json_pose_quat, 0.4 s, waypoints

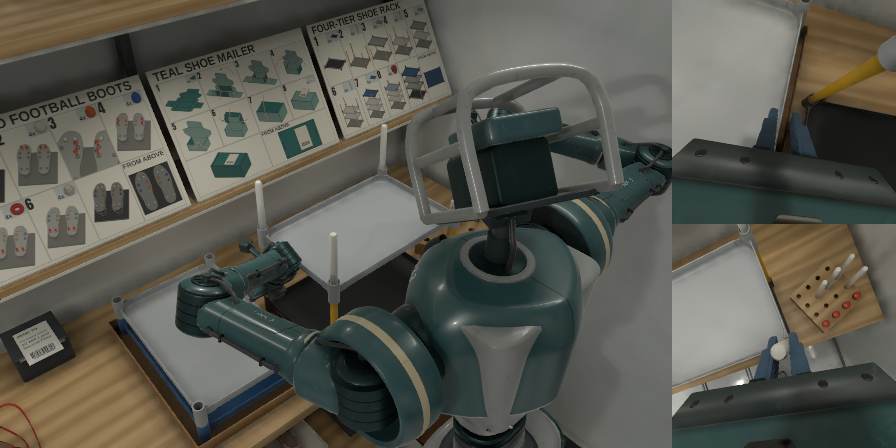R 399 -418 346, 45 -8 -89, -18 -98 0, 15. L 590 39 145, 55 -2 -84, -4 -100 0, 18. Base. Camera -310 601 1127, 60 -53 -60, -67 -74 -1
{"right": {"position": [0.399, -0.418, 0.346], "rotation": [0.021, 0.969, -0.087, 0.232], "gripper": 0.015}, "left": {"position": [0.590, 0.039, 0.145], "rotation": [0.007, 0.958, -0.017, 0.285], "gripper": 0.018}, "base": [0.000, 0.000, 0.000]}

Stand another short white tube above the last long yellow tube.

{"right": {"position": [0.400, -0.418, 0.341], "rotation": [0.024, 0.969, -0.086, 0.231], "gripper": 0.000}, "left": {"position": [0.617, 0.038, 0.103], "rotation": [0.012, 0.959, -0.020, 0.282]}}
